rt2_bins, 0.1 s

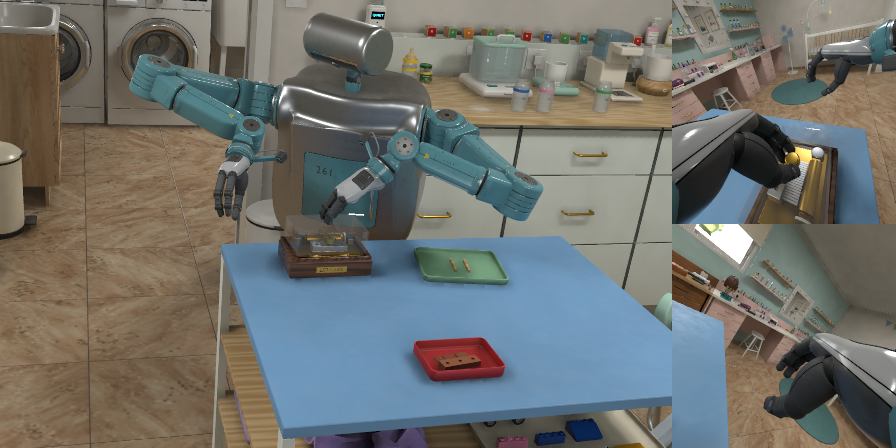R 559 -157 938, 49 13 -86, 87 -13 47, 41, tips 15 19 124, 24 75 125, 6 75 126. L 455 43 927, -16 -45 -88, -95 31 1, 13, tips 15 -30 125, 24 -60 125, 6 -57 125. Base. Camera 2238 413 1680, -90 -18 -39, -23 97 9

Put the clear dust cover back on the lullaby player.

0 128 128 128 128 128 128 147 128 128 128 128 128 128 128 128 128 129 128 127 128 128 126 255 128 128 128 128 128 128 128 128 128 128 128 128
